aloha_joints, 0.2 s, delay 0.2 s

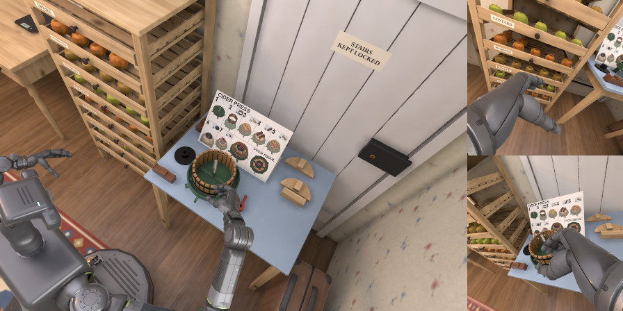R joints 81 63 -42 93 110 -64 41, 551 -242 303, -7 82 -57, 100 9 0, 29, tips 15 24 124, 21 69 125, 4 69 125, -12 69 121, -28 71 109. L joints -31 21 61 120 97 -65 12, 282 436 23, 41 -71 -57, -86 -50 0, 96, tips 15 12 123, 21 -106 124, 4 -106 125, -13 -107 122, -28 -104 102. Torso joints 175. Base. Camera 194 -489 1225, 48 27 -83, 64 -75 13
[-0.549, 0.360, 1.058, 2.097, 1.686, -1.135, 0.211, 1.00, 0.015, 0.012, 0.123, 0.021, -0.106, 0.124, 0.004, -0.106, 0.125, -0.013, -0.107, 0.122, -0.028, -0.104, 0.102, 1.420, 1.098, -0.737, 1.628, 1.916, -1.118, 0.711, 0.31, 0.015, 0.024, 0.124, 0.021, 0.069, 0.125, 0.004, 0.069, 0.125, -0.012, 0.069, 0.121, -0.028, 0.071, 0.109, 0.175, 0.000, 0.000, 0.000]

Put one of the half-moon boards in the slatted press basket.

[-0.549, 0.360, 1.058, 2.097, 1.686, -1.135, 0.212, 1.00, 0.015, 0.012, 0.123, 0.021, -0.106, 0.124, 0.004, -0.106, 0.125, -0.013, -0.107, 0.122, -0.028, -0.104, 0.102, 1.419, 1.097, -0.737, 1.628, 1.914, -1.116, 0.711, 0.69, 0.015, -0.001, 0.126, 0.023, 0.093, 0.127, 0.005, 0.091, 0.127, -0.011, 0.044, 0.100, -0.023, 0.052, 0.101, 0.175, 0.000, 0.000, 0.000]
